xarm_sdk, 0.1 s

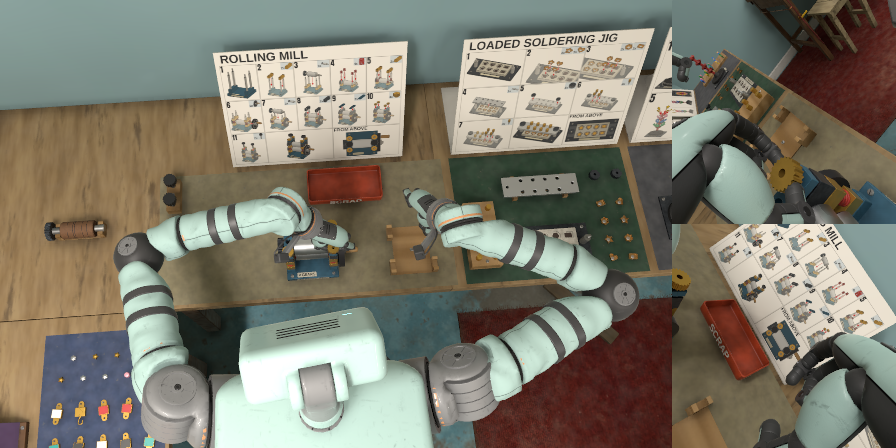R 413 -219 210, -1 0 -100, 93 36 -1, 23, tips 13 15 90, 13 64 92, 5 37 62. L 380 -48 139, 0 1 -100, 15 99 1, 9, tips 16 -24 90, 15 -53 91, 6 -38 52. Base. Camera 19 -16 1364, 32 -3 -95, -8 -100 1
right.set_servo_cartesian([412.6, -219.1, 210.1, -179.5, 0.1, 110.8])
right.set_gripper_position(240)
right.move_thumb(13.5, 15.0, 90.4)
right.move_index(13.3, 64.0, 91.8)
right.move_middle(5.4, 36.8, 62.2)
left.set_servo_cartesian([379.6, -47.7, 139.3, 179.7, 0.1, 171.3])
left.set_gripper_position(98)
left.move_thumb(15.6, -23.8, 90.3)
left.move_index(14.7, -53.3, 91.2)
left.move_middle(5.6, -37.9, 52.4)
base.move(0.0, 0.0, 0.0)

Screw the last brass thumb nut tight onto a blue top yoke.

right.set_servo_cartesian([412.5, -219.6, 210.1, -179.5, 0.1, 110.8])
right.set_gripper_position(239)
right.move_index(13.8, 64.3, 92.5)
right.move_middle(5.4, 37.1, 61.3)
left.set_servo_cartesian([378.6, -49.0, 139.7, 180.1, -0.1, 150.5])
left.set_gripper_position(0)
left.move_thumb(16.0, -35.2, 85.3)
left.move_index(16.7, -40.8, 85.7)
left.move_middle(5.6, -38.0, 52.3)
base.move(-0.1, 0.0, 0.0)
